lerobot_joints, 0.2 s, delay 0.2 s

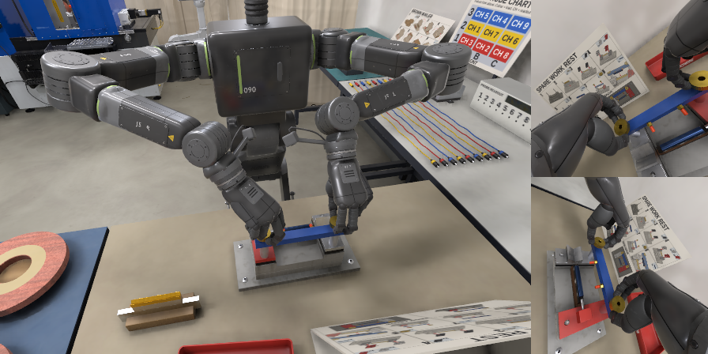R joints 104 37 -112 101 85 -40 21, 498 -77 162, -1 -1 -100, 69 73 -1, 24, tips 15 27 124, 24 66 125, 6 66 125, -10 42 56, -22 41 51. L joints 94 33 -99 109 54 -76 85, 498 84 162, 0 -1 -100, -100 -4 0, 24, tips 14 -27 124, 24 -66 125, 6 -66 125, -10 -41 57, -22 -41 51. Torso joints 378. Base. Camera 895 -127 638, -77 11 -63, 17 98 -3
{"right_j1.pos": 103.6, "right_j2.pos": 37.4, "right_j3.pos": -111.8, "right_j4.pos": 101.1, "right_j5.pos": 85.5, "right_j6.pos": -39.9, "right_j7.pos": 21.1, "right_grip.pos": 25, "right_thumb_x.pos": 14.6, "right_thumb_y.pos": 27.0, "right_thumb_z.pos": 123.9, "right_index_x.pos": 23.8, "right_index_y.pos": 66.2, "right_index_z.pos": 125.1, "right_middle_x.pos": 6.1, "right_middle_y.pos": 66.3, "right_middle_z.pos": 125.1, "right_ring_x.pos": -10.3, "right_ring_y.pos": 42.0, "right_ring_z.pos": 56.4, "right_little_x.pos": -21.8, "right_little_y.pos": 41.5, "right_little_z.pos": 51.5, "left_j1.pos": 94.5, "left_j2.pos": 32.6, "left_j3.pos": -99.2, "left_j4.pos": 108.6, "left_j5.pos": 53.9, "left_j6.pos": -76.1, "left_j7.pos": 85.2, "left_grip.pos": 25, "left_thumb_x.pos": 14.0, "left_thumb_y.pos": -27.0, "left_thumb_z.pos": 124.0, "left_index_x.pos": 24.0, "left_index_y.pos": -66.1, "left_index_z.pos": 124.9, "left_middle_x.pos": 5.8, "left_middle_y.pos": -66.1, "left_middle_z.pos": 124.9, "left_ring_x.pos": -10.2, "left_ring_y.pos": -41.2, "left_ring_z.pos": 57.1, "left_little_x.pos": -21.7, "left_little_y.pos": -41.4, "left_little_z.pos": 51.1, "t1.pos": 377.6, "forward.pos": 0.0, "left.pos": 0.0, "turn_left.pos": 0.0}

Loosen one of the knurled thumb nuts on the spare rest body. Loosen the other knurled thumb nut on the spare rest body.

{"right_j1.pos": 88.2, "right_j2.pos": 36.1, "right_j3.pos": -91.1, "right_j4.pos": 85.8, "right_j5.pos": 110.8, "right_j6.pos": -57.4, "right_j7.pos": -38.8, "right_grip.pos": 10, "right_thumb_x.pos": 16.1, "right_thumb_y.pos": 47.1, "right_thumb_z.pos": 117.9, "right_index_x.pos": 22.3, "right_index_y.pos": 56.0, "right_index_z.pos": 122.2, "right_middle_x.pos": 6.0, "right_middle_y.pos": 56.9, "right_middle_z.pos": 121.8, "right_ring_x.pos": -10.6, "right_ring_y.pos": 42.2, "right_ring_z.pos": 56.2, "right_little_x.pos": -21.1, "right_little_y.pos": 40.6, "right_little_z.pos": 52.2, "left_j1.pos": 92.6, "left_j2.pos": 21.1, "left_j3.pos": -97.0, "left_j4.pos": 99.3, "left_j5.pos": 58.0, "left_j6.pos": -99.8, "left_j7.pos": 114.5, "left_grip.pos": 10, "left_thumb_x.pos": 17.2, "left_thumb_y.pos": -46.6, "left_thumb_z.pos": 118.1, "left_index_x.pos": 22.7, "left_index_y.pos": -57.6, "left_index_z.pos": 122.7, "left_middle_x.pos": 6.1, "left_middle_y.pos": -56.5, "left_middle_z.pos": 121.8, "left_ring_x.pos": -10.5, "left_ring_y.pos": -41.5, "left_ring_z.pos": 56.9, "left_little_x.pos": -21.4, "left_little_y.pos": -41.6, "left_little_z.pos": 50.6, "t1.pos": 379.1, "forward.pos": 0.0, "left.pos": 0.0, "turn_left.pos": 0.0}
